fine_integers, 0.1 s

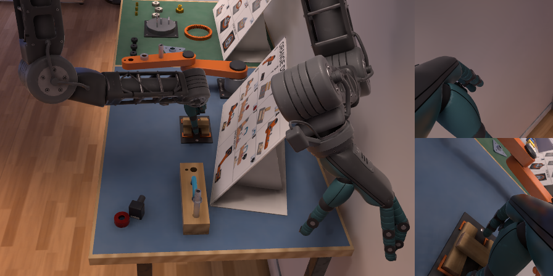R -81 87 791, 0 17 -99, -100 2 0, 38, tips 15 10 124, 15 83 126, 7 44 74, -10 40 66. L 586 240 1116, 26 -9 -96, -37 -93 -1, 96, tips 15 12 123, 21 -106 124, 4 -106 125, -13 -107 122. Camera 957 -28 1628, -75 11 -65, 9 99 7
-8117,8748,79116,-21044,21576,1795,3817,1521,998,12434,1491,8279,12581,664,4351,7384,-985,4019,6556,58566,24011,111582,30140,-5811,4293,9600,1505,1197,12309,2111,-10564,12424,396,-10618,12530,-1256,-10691,12154

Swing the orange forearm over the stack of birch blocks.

-8590,8337,80798,-20267,22430,1697,3818,1543,1008,12396,1553,8286,12533,666,4354,7403,-984,4023,6562,58562,24023,111580,30146,-5812,4291,9600,1503,1195,12310,2112,-10562,12425,396,-10616,12531,-1257,-10692,12153
